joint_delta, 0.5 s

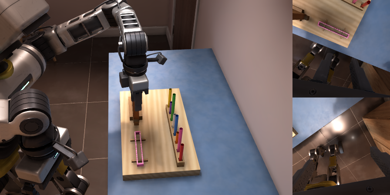R joints -16 135 37 101 -46 93 -146, 373 -278 1200, 0 0 -100, 0 -100 0, 110. L joints 114 27 -93 91 -68 97 -84, 438 89 1124, 0 -1 -100, 51 -86 0, 36. Torso joints 423. Base. Camera 646 -572 1754, -19 72 -66, 97 26 0

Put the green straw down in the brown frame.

R500501500499500501500500 L510567453481490496618500 B500500500
